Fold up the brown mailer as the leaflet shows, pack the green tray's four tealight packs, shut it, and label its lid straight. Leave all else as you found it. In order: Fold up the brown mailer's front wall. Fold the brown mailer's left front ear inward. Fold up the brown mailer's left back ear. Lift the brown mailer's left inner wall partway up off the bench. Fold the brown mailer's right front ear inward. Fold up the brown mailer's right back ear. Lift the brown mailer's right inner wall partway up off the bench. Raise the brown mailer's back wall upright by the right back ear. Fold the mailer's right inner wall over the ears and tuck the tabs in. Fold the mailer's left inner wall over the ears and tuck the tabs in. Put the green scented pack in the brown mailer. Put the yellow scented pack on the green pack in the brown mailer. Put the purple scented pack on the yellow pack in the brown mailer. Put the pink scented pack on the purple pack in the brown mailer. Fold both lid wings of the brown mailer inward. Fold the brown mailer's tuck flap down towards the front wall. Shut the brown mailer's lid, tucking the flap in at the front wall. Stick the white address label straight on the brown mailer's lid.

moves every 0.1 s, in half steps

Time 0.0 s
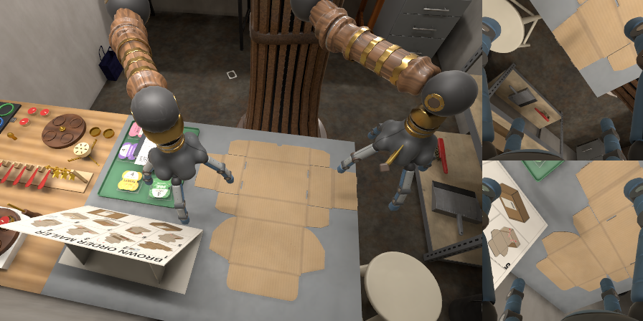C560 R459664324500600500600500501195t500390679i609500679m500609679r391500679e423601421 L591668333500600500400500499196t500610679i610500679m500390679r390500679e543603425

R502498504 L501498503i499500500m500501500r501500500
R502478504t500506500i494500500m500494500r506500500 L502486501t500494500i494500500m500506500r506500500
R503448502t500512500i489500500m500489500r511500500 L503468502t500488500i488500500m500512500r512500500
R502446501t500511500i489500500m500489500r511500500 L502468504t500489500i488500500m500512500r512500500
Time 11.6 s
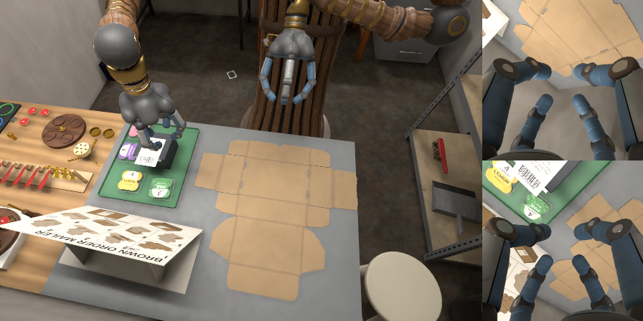C560 R438655356500600500598500483050t500465679i535500679m500534679r465500679e418599458 L527653386489579439513562578050t500535679i534500679m500466679r466500679e636620419

L513510510
L511508509
L509506508503500499500
L506502506
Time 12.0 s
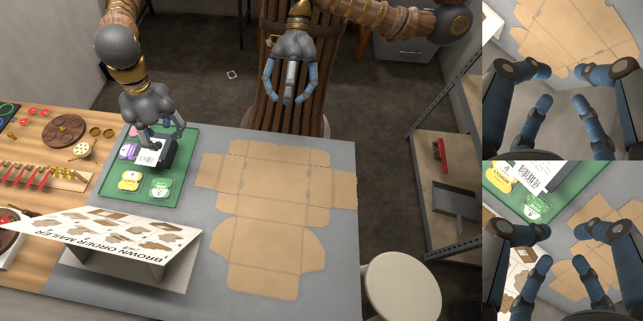C560 R438655356500600500598500483050t500465679i535500679m500534679r465500679e418599458 L529655387489580441514560579050t500535679i534500679m500466679r466500679e638620419

L504500505
hold
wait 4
L501500503
hold
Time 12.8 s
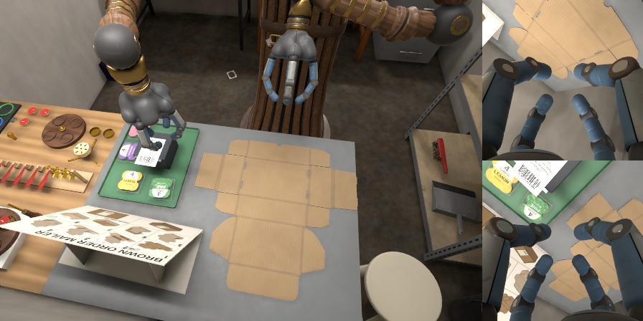C560 R438655356500600500598500483050t500465679i535500679m500534679r465500679e418599458 L529655388490580441514560579050t500535679i534500679m500466679r466500679e638620419

hold
R503498502500502500500
R514498496502514497500
R525498489504528493500
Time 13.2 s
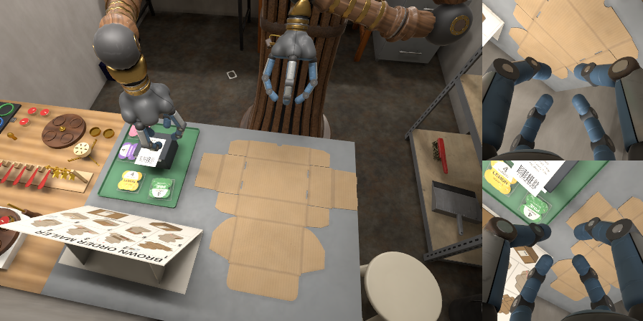C560 R439655356501600501598499478050t500465679i535500679m500534679r465500679e419599457 L529655388490580441514560579050t500535679i534500679m500466679r466500679e638620419

R528498484507532492500
R529498482507532492500
R529498484505534491500
R528498486505534491500
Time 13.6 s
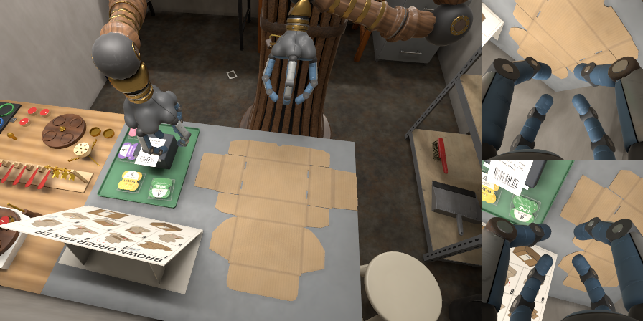C560 R445655352508600504589494454050t500465679i535500679m500534679r465500679e424601451 L529655388490580441514560579050t500535679i534500679m500466679r466500679e638620419

R527498485507532492500
R527498485507532492500
R528498486505534491500
R529498484505534491500
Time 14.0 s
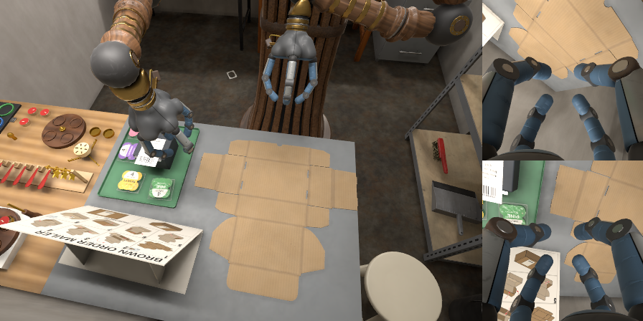C560 R451655348516598506573492433050t500465679i535500679m500534679r465500679e429603447 L529655388490580441514560579050t500535679i534500679m500466679r466500679e638620419

R527498485505532491500
R527498485505532491500
R528498486505532491500e513502485
R528498486507532492500
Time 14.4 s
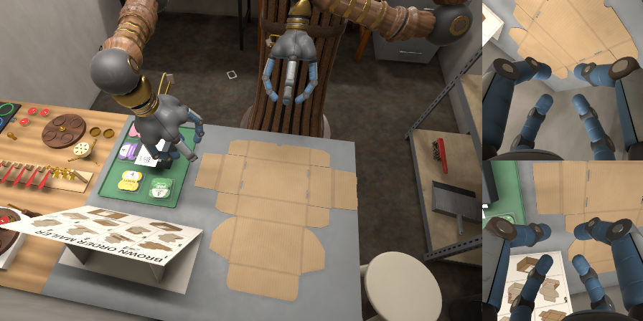C560 R457655344525597505554491416050t500465679i535500679m500534679r465500679e433604444 L529655388490580441514560579050t500535679i534500679m500466679r466500679e638620419

R527498485506534494500
R529500484505534491500
R528498486505532491500
R528498486505532491500
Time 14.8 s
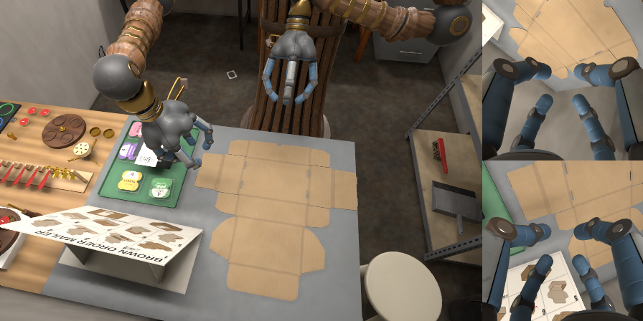C560 R463655341531595503530493405050t500465679i535500679m500534679r465500679e437606442 L529655388490580441514560579050t500535679i534500679m500466679r466500679e638621419

R528498486505534491500
R528498486505534491500
R527498485504532493500
R528500486505532491500
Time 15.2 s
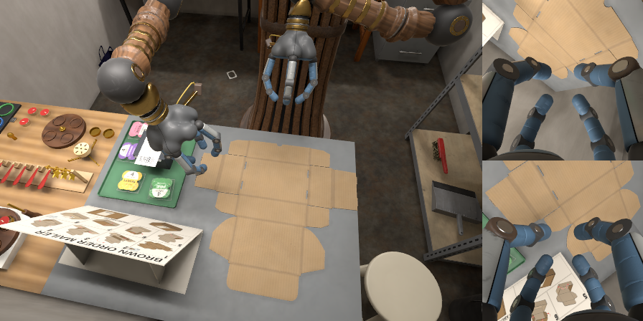C560 R469655337537593498504496400050t500465679i535500679m500534679r465500679e441609441 L529655388490580441514560579050t500535679i534500679m500466679r466500679e638621419

R528498486505534491500
R526498487504530493500e511506497
R517498494503518495500
R507498499501506498500
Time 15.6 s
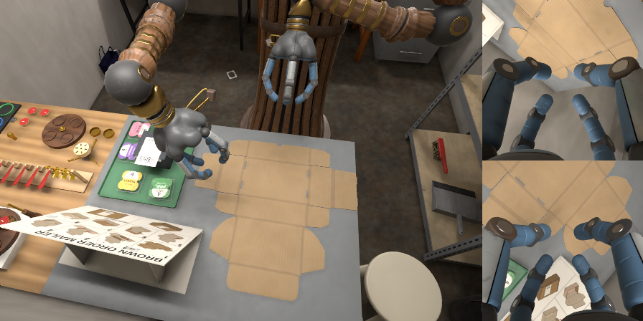C560 R474655334542591493483500401050t500465679i535500679m500534679r465500679e444610441 L529655388490580441514560579050t500535679i534500679m500466679r466500679e638621419

hold
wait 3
R502498504
hold
R501498503
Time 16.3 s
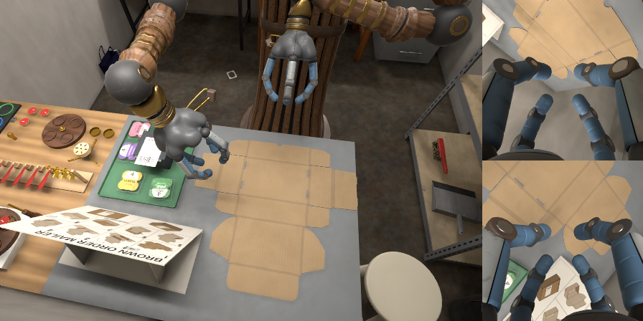C560 R474655334542591493483500401050t500465679i535500679m500534679r465500679e444611442 L529655388490580441514560579050t500535679i534500679m500466679r466500679e638621419

hold
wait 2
R502504504 L502504504
R502514504e500512496 L502516504e498514499
R503526502e498526495 L502526501e498530499
